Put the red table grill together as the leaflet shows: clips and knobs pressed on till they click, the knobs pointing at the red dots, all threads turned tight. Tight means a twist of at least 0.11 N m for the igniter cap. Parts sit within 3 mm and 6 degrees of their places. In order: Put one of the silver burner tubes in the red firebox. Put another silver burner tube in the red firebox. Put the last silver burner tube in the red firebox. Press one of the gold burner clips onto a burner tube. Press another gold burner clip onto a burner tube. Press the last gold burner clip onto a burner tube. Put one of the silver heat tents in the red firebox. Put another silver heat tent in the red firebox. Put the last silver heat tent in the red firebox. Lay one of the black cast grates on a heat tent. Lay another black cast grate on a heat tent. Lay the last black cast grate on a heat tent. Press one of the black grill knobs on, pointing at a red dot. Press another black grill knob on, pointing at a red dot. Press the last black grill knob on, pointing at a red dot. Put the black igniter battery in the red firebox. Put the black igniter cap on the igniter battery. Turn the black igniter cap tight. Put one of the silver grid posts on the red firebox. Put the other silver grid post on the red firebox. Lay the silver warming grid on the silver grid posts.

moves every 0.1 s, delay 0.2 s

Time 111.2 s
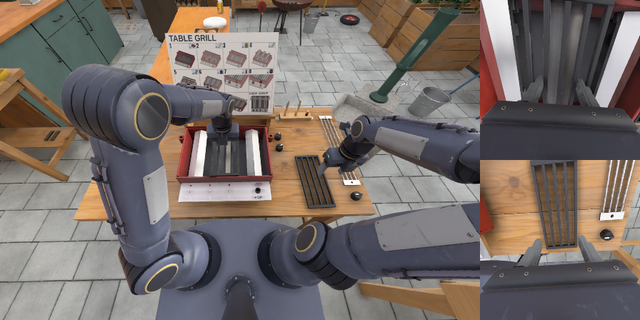C560 R582641317500600500600500505068e580536254 L484646347500600500600500502061e462541288

L499497498
L496487498
L491477497
L476478492
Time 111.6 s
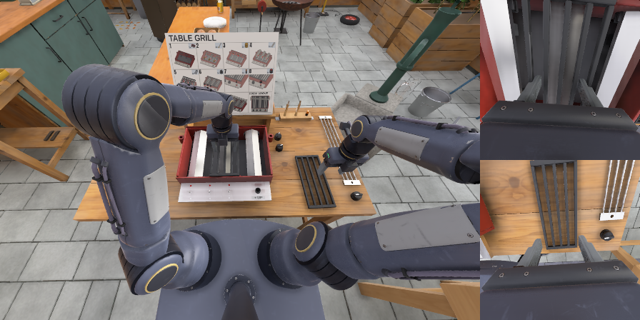C560 R582641317500600500600500505068e579536253 L484647347500600500600500502068e462541288

L459484487
L448492484e471491480
L444496483e470493480
L444498482e470494482
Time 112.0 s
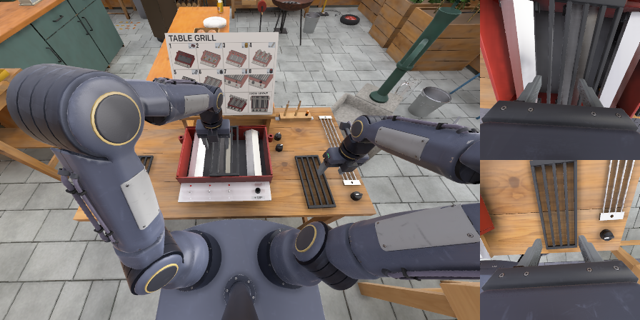C560 R582641317500600500600500505068e579536253 L474638344500600500600500502068e453537282

L443500482e471496482
L443502483
L443502483
L443502482
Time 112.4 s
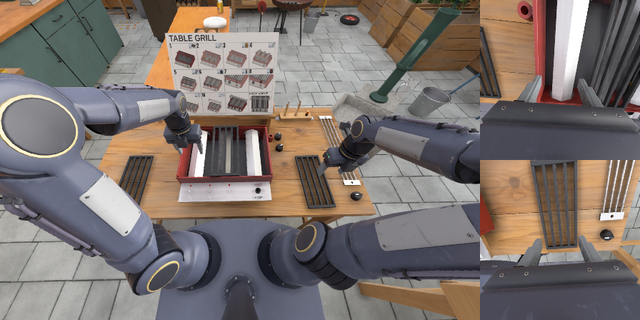C560 R582641317500600500600500505068e580536254 L450637337500600500600500502068e440534273

L444502482
L444502483
L444502483
L444502483
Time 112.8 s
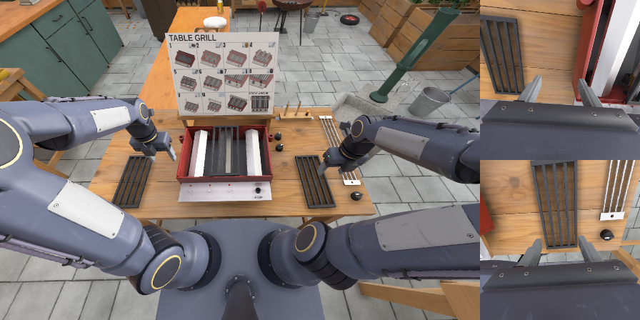C560 R582641317500600500600500505068e580536254 L425639329500600500600500502068e429534266

L445502483
L449502484
L455502485
L464501488
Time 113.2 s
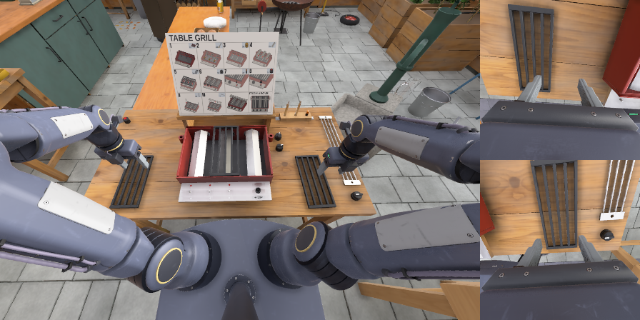C560 R582641317500600500600500505068e580536254 L400640322500600500600500502068e424535264

L473500491
L485500495
L496500498
hold
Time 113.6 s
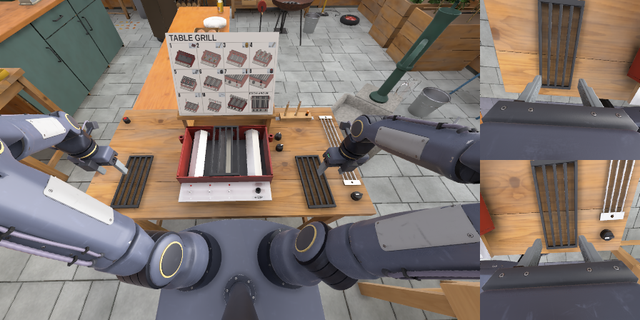C560 R582641317500600500600500505068e580536254 L384640317500600500600500502068e422536266

hold
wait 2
L501499499
L502499499
hold
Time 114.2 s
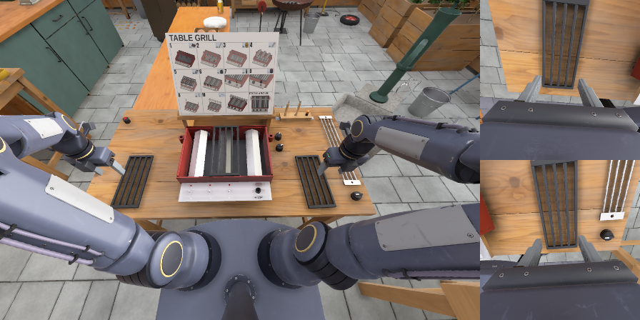C560 R582641317500600500600500505068e580536254 L383641317500600500600500502068e422536266

hold
L500500499
L500501500
L500509503
L500519507
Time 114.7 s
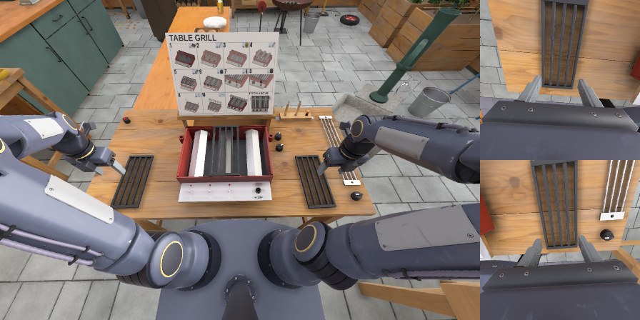C560 R582641317500600500600500505068e580536254 L383641317500600500600500502068e422536266

L499528510e501509532
L499534512
L499538512
L500540510
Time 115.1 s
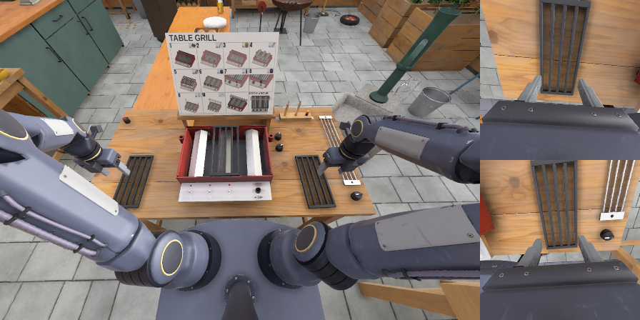C560 R582641317500600500600500505068e580536254 L383649320500600500600500502068e422539275

L500537506
L500531502
L500522500
L500515500
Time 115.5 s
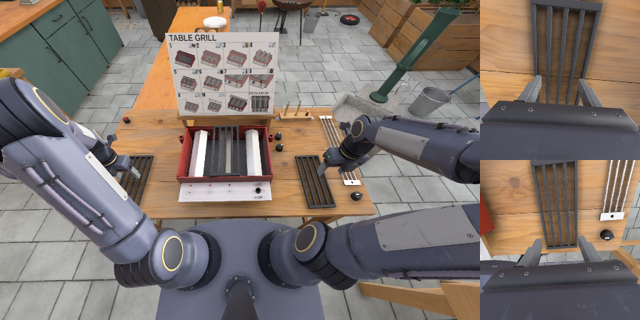C560 R582641317500600500600500505068e580536253 L383666324500600499600500502068e419547290

L500507500
hold
L501499499
hold
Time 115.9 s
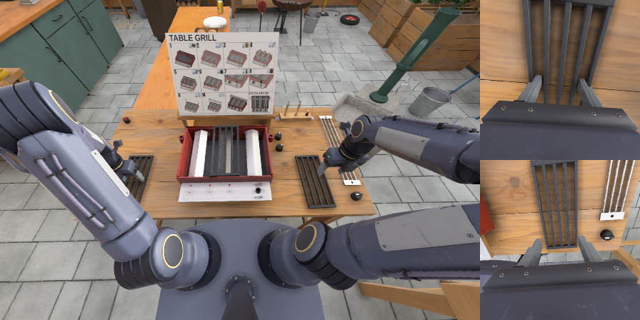C560 R582641317500600500600500505068e580536253 L383673325500600500600500502068e417551294

L500500499500500500460
L500500499500500500460
L500499499500500500460
L500499499500500500460
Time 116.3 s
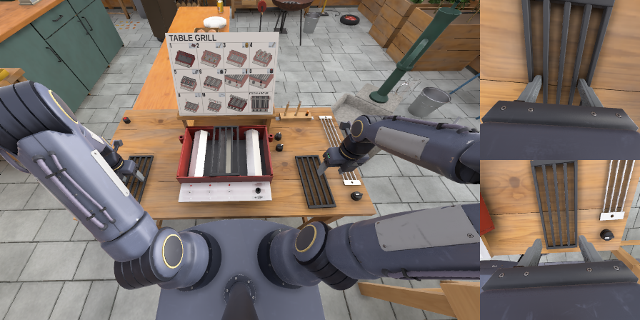C560 R582641317500600500600500505068e580536253 L383673325500600500600500502068e417551294

L500499499500500500490
L500499499500500500490
R500501500 L500497499500500500490
R500509503 L501488499
R500519507 L503476500
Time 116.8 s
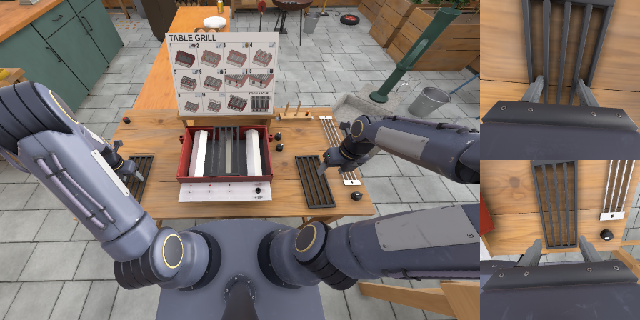C560 R582641317500600500600500505068e580536253 L383673325500600500600500502060e417551294

R500529510 L511464503501500500500
R500535511 L520457505
R500539511500500500500e520517536 L532457509
R500540509e520520537 L541460512
